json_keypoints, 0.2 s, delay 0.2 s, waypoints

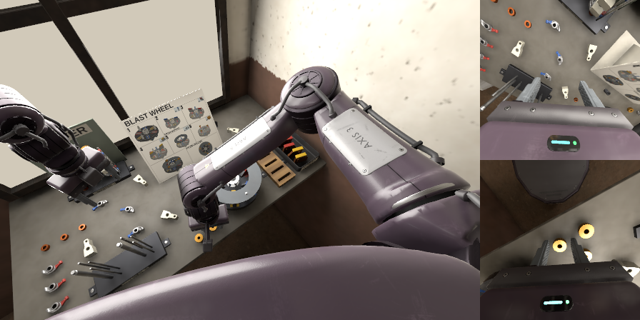R 322 37 815, 0 0 -100, -1 100 0, 42. L 437 306 985, 0 0 -100, 81 -59 0, 78. Base. Camera 126 -13 1477, 55 -12 -83, -21 -98 0
{"right": {"points": [321.8, 37.5, 934.9, 322.1, 6.1, 815.0, 321.5, 68.4, 814.9]}, "left": {"points": [436.8, 306.2, 1104.7, 476.6, 277.4, 984.8, 397.5, 335.1, 984.6]}, "base": [0.0, 0.0, 0.000]}

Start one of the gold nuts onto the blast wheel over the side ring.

{"right": {"points": [322.6, 37.6, 934.4, 322.3, 27.3, 814.4, 322.2, 47.3, 814.4]}, "left": {"points": [437.0, 305.5, 1104.7, 476.6, 277.3, 984.6, 397.7, 335.3, 984.9]}, "base": [-0.1, 0.0, 0.000]}
